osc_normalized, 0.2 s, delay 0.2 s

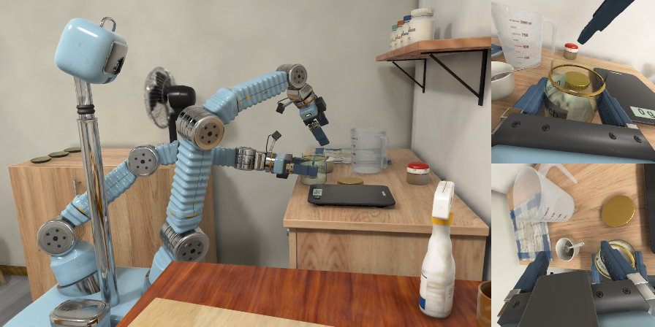R 329 -596 160, 45 -41 -79, -87 -3 -48, 94. L 286 -567 51, 3 -99 -13, -100 -3 0, 83. Camera -916 -621 341, 95 22 -22, 21 -98 -4

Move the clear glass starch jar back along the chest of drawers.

[-0.104, 0.079, -0.057, -0.284, 0.136, 0.453, -0.99, 0.000, 0.000, 0.000, 0.000, 0.000, 0.000, -0.55]
